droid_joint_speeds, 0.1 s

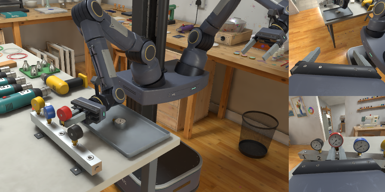R joints 79 36 32 113 10 -80 148, 346 -692 90, 33 -94 0, -94 -33 0, 11. L joints -5 25 0 85 29 78 70, 463 64 215, -14 -74 -66, -96 27 -11, 110. Torso joints 409. Camera 1061 -972 545, -70 56 -44, 61 79 5

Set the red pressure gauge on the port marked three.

[-0.03, 0.15, -0.04, -0.11, -0.07, -0.02, 0.00, 1.00, 0.00, 0.00, 0.00, 0.00, 0.00, 0.00, 0.00, 0.00, 0.000]
